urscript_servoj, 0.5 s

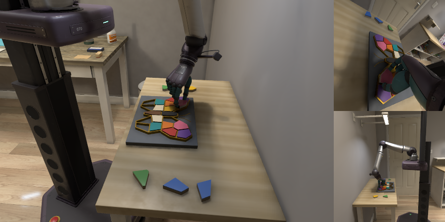R joints -15 75 29 91 120 -69 2, 406 154 44, 0 0 -100, -22 -98 0, 27, tips 14 17 124, 15 74 125, 7 45 63, -11 43 56, -22 42 51. Torso joints 847. Base. Camera 614 -515 444, -31 78 -54, 93 38 2
servoj([-0.2544, 1.3177, 0.5042, 1.5862, 2.0883, -1.1967, 0.0433])
rq_move(183)
set_thumb([0.014, 0.017, 0.124])
set_index([0.015, 0.074, 0.125])
set_middle([0.007, 0.045, 0.063])
set_ring([-0.011, 0.043, 0.056])
set_little([-0.022, 0.042, 0.051])
set_torso([0.847])
set_base([0.000, 0.000, 0.0000])

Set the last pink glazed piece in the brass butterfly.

servoj([-0.2740, 1.2809, 0.5217, 1.6101, 2.0797, -1.2172, 0.0208])
rq_move(160)
set_thumb([0.015, 0.012, 0.124])
set_index([0.015, 0.081, 0.125])
set_middle([0.007, 0.045, 0.069])
set_ring([-0.011, 0.042, 0.060])
set_little([-0.022, 0.041, 0.054])
